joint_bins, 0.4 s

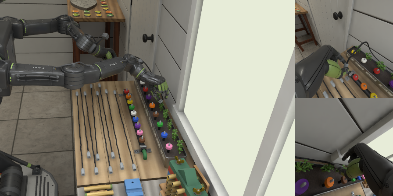R joints 87 6 -92 41 28 -71 74, 760 -173 136, 29 -33 -90, 82 -40 41, 13, tips 15 27 124, 15 67 125, 6 44 74, -10 40 66, -21 39 60. L joints 87 25 -87 102 37 -100 150, 591 91 167, 57 -29 -77, -42 -91 2, 2, tips 15 -35 124, 16 -60 125, 6 -45 63, -10 -43 56, -22 -42 51. Torso joints 393. Base. Camera 342 -1418 936, 23 82 -53, 97 -22 9

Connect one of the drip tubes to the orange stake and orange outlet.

122 126 127 124 124 132 132 36 128 128 128 128 128 128 128 128 128 128 128 128 128 128 128 128 128 128 128 128 128 128 0 128 128 128 128 128 128 128 128 128 128 128 128 128 128 128 128 128 128 128
